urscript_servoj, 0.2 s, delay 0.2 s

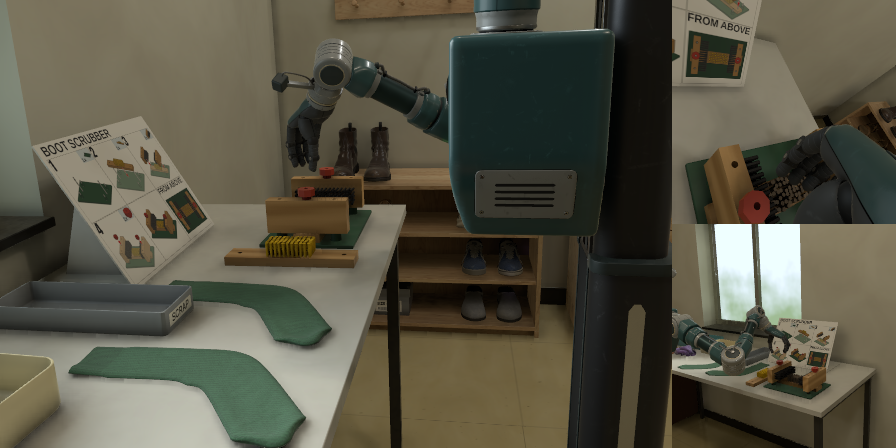R joints 2 68 19 122 44 -103 59, 430 -445 938, 0 0 -100, 69 -73 1, 47, tips 15 16 124, 21 78 125, 4 78 125, -12 79 122, -27 80 109. Torso joints 603. Base. Camera 72 806 1176, 22 -94 -27, -97 -22 -5
servoj([0.0321, 1.1905, 0.3292, 2.1316, 0.7706, -1.7953, 1.0380])
rq_move(131)
set_thumb([0.015, 0.016, 0.124])
set_index([0.021, 0.078, 0.125])
set_middle([0.004, 0.078, 0.125])
set_ring([-0.012, 0.079, 0.122])
set_little([-0.027, 0.080, 0.109])
set_torso([0.603])
set_base([0.000, 0.000, 0.0000])

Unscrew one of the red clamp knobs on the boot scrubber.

servoj([0.1880, 1.3774, -0.0031, 2.0934, 0.8300, -1.8274, 1.4914])
rq_move(130)
set_middle([0.004, 0.078, 0.126])
set_base([0.000, 0.000, 0.0001])
